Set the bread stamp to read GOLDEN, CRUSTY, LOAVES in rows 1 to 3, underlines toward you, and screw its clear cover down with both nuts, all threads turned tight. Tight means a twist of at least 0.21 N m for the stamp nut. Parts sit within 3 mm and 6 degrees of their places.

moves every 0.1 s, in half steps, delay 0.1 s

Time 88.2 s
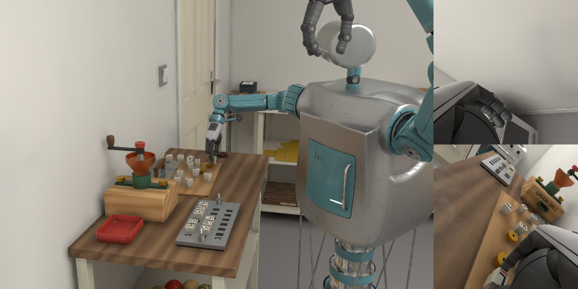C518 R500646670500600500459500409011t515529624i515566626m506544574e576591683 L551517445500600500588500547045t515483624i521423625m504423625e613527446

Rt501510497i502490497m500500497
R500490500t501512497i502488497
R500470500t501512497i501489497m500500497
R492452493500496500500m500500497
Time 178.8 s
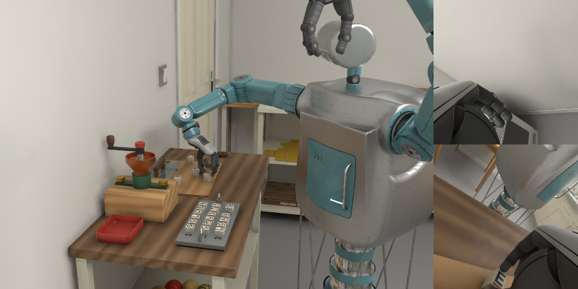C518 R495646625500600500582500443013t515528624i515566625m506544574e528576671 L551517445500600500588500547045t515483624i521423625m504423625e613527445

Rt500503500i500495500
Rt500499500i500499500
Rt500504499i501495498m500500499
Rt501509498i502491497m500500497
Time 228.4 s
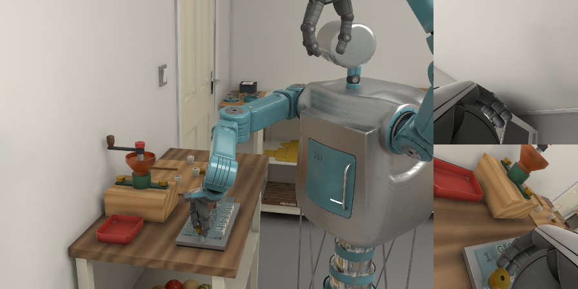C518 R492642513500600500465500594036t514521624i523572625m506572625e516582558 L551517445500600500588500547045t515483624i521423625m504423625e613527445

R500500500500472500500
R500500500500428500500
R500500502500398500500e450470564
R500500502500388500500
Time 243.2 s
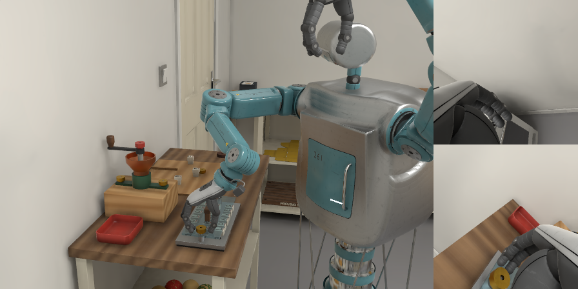C518 R493642513500600500400500494036t515521624i524572625m506572626e500573583 L551517445500600500588500547045t515483624i521423625m504423625e613527445

R502500500500388500500t500505500i500496500m500494499e476484591
R500500500500388500500m500495500
R500498500498412500500i500496500m500496500
R498500502498450500500t500504500i500496500m500501500
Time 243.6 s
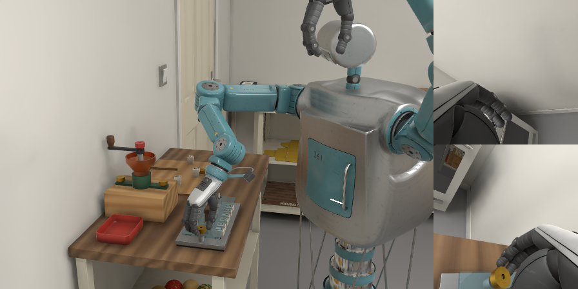C518 R493642514499600500435499424027t515526624i524568625m506567625e496571600 L551517446500600500588500547045t515483624i521423625m504423625e613527445

R498500500t500504500i500496500
R498500498500500498500t500504500i500501500
R500500500500534498500t500504500e503498477
R500502500502576498500t500505498i500497499m500497499
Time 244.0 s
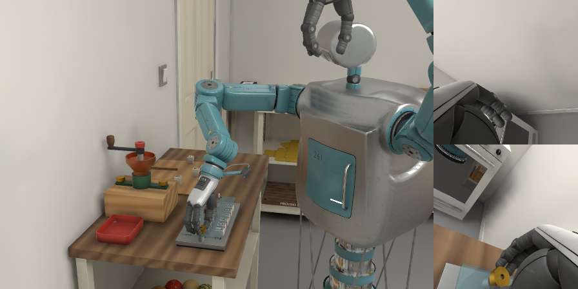C518 R493642514500600500426500433024t515530624i524568625m506569625e496571601 L551517446500600500588500547045t515483624i521423625m504423625e613527445

R500500498500604500500t502515495i499490498m500492497e514512419
R500502498500614500500t503525490i498485496m500488495
R500500498500614502500t504527490i498486496m500489496e529520404
R498500500502614502500i498486496
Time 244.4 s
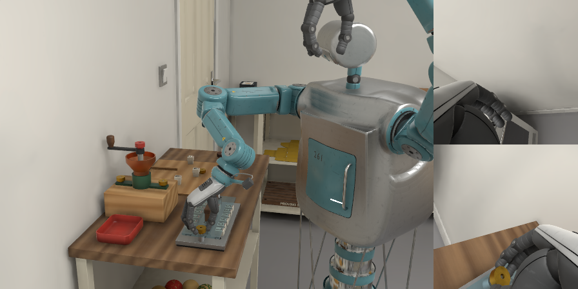C518 R493642513500600499400500507019t514531624i525565625m506565624e500574583 L551517445500600500588500547045t515483624i521423625m504423625e613527445

R498500500502614500500
R498500500500616500500t504527489e545530419
R498500500500614500500t505527489
R498500500502614500500
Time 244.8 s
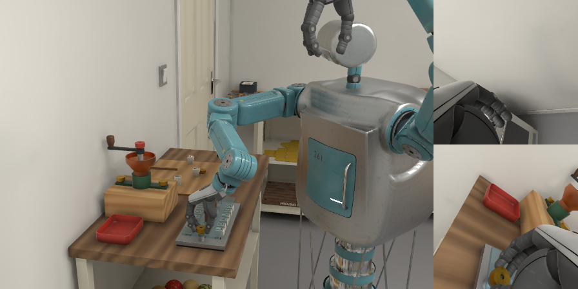C518 R493642513500600499431501572018t514531624i525564625m506564624e509581566 L551517445500600500588500547045t515483624i521423625m504423625e613527445

R496500503502602500500e552516436
R498502502500584500500e546500447
R496502503500570502500
R496502503500558500500
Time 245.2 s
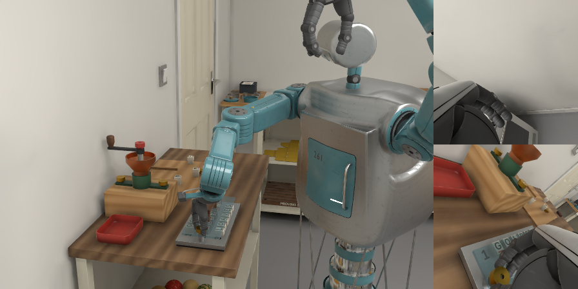C518 R493642513500600500488500599018t514531624i525564625m506564624e520583554 L551517445500600500588500547045t515483624i521423625m504423625e613527445

R498500502500536500500
R498500502500516500500t503518494i498491497m500494498
Rt501504499i499498500m500499500
Rt500499500i500501500m500501500
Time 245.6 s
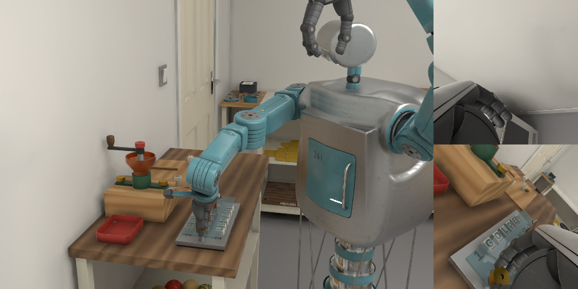C518 R493642513500600500506500600020t514530624i525564625m506564624e526584549 L551517445500600500588500547045t515483624i521423625m504423625e613527445

R498502502t500499500i500502500m500502500
Ri500502500m500503500
R498502500500500500500t500499500i500503500m500503500
Rt500494499i500505500m500506500
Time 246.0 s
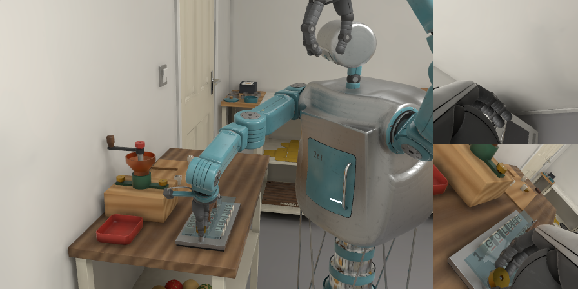C518 R493642513500600500506500600027t514526624i525568625m506568624e526584549 L551517445500600500588500547045t515483624i521423625m504423625e613527445

Rt501493500i499504500m500504501
Rt501495500i499503500
Rt501499500m500501501
R500498498500492500500
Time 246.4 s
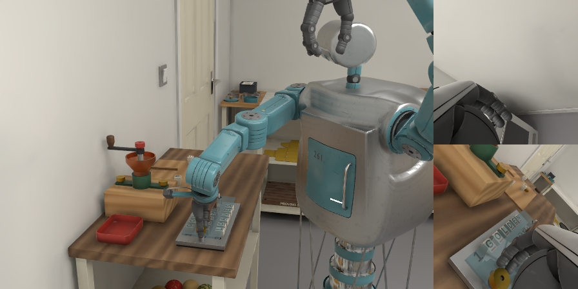C518 R493642513500600500505500600035t515521624i524571625m506571625e527584549 L551517445500600500588500547045t515483624i521423625m504423625e613527445

R500500500500472500500e461486529
R500502502500454500500
R501502504500446500500
R500500500500438498500e458494543
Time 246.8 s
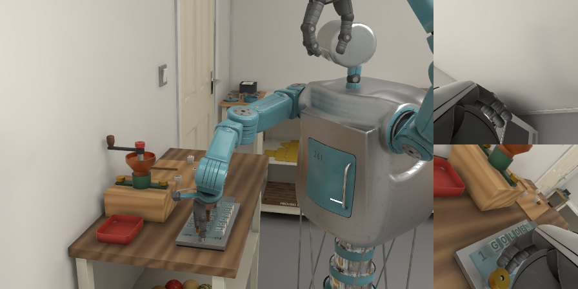C518 R493642513500600500472500596035t515522624i524572625m506571625e518581556 L551517446500600500588500547045t515483624i521423625m504423625e613527445

R500500500500416498500m500501500
R500500500498396500500e445488569
R502500500498388500500
R502500500500388500500
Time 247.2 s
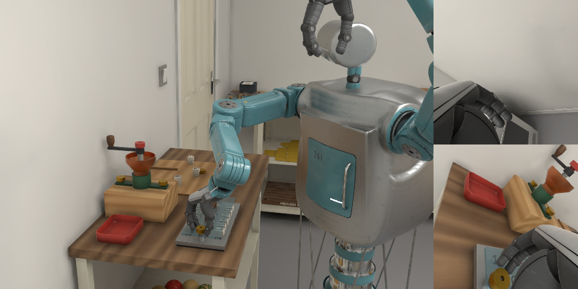C518 R492642513500600500414500552036t515522624i524572625m506572625e507578569 L551517446500600500588500547045t515483624i521423625m504423625e613527445

R502500502500388500500
R502500502500386498500
R502500502500386498500
R502500502500388500500e472480594
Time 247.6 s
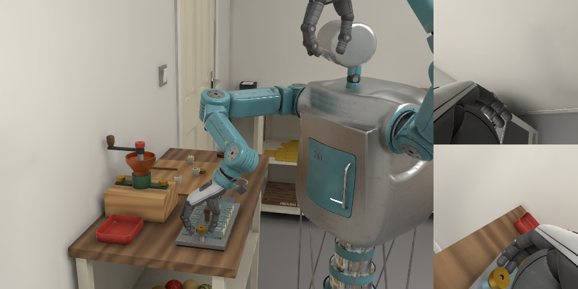C518 R493642514500600500404500472036t515522624i524572625m506572625e499574586 L551517446500600500588500547045t515483624i521423625m504423625e613527445

R500500500500388500500
R500498500500400500500e487484574
R502498498498442498500
R503500495498480498500
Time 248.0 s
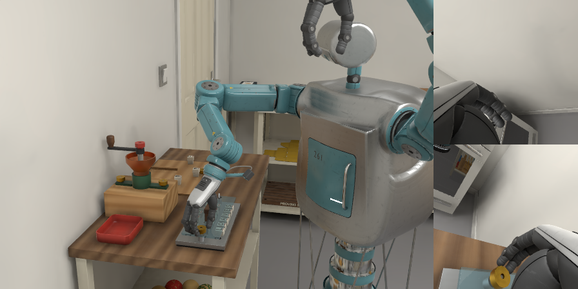C518 R493642514500600500433500425036t515522624i524572625m506572625e496571601 L551517446500600500588500547045t515483624i521423625m504423625e613527445

hold
hold
Ri500499500m500499500
Rt500504500i500496500m500495500
Ri500496500
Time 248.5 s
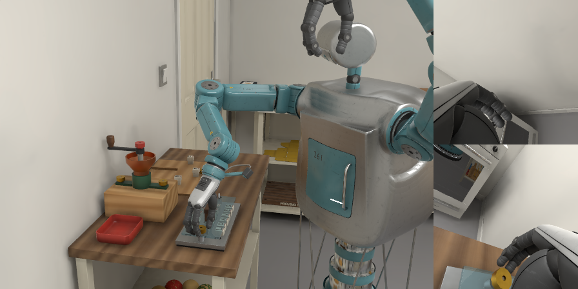C518 R493642513500600500434500425035t515522624i524571625m506572625e496571601 L551517446500600500588500547045t515483624i521423625m504423625e613527445

Ri500495500m500495500
Rt500503500i500495500m500495500
Ri500495500m500500499
Rt500503501i500495500m500501500
